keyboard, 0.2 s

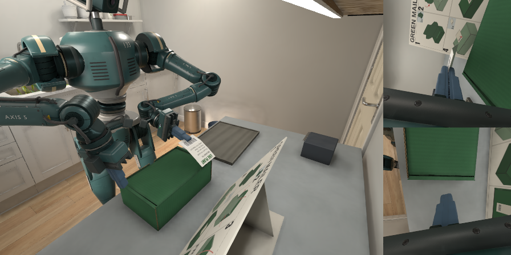R -185 357 404, 22 97 8, 90 -17 -40, 0. L -21 344 602, 75 28 -60, -22 96 17, 0. Base. Camera 517, -1 45 89, 100 1 0

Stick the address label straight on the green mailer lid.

L> a39 f3 s25 z2
